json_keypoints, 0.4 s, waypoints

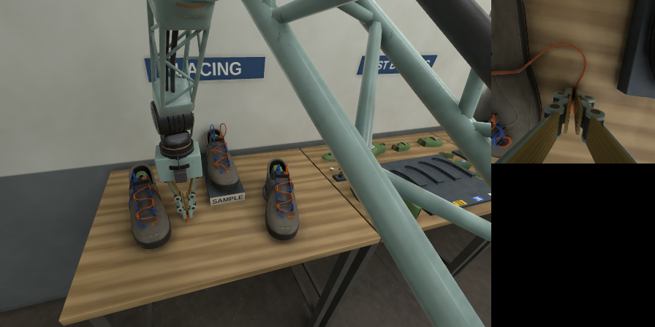R 862 198 24, 0 0 -100, -1 -100 0, 5. Camera 305 176 585, 79 -25 -56, -28 -96 3
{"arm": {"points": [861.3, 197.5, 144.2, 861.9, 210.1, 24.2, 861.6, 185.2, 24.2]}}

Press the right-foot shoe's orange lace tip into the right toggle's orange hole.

{"arm": {"points": [818.3, 201.8, 215.9, 870.1, 225.4, 109.8, 870.4, 205.6, 107.4]}}
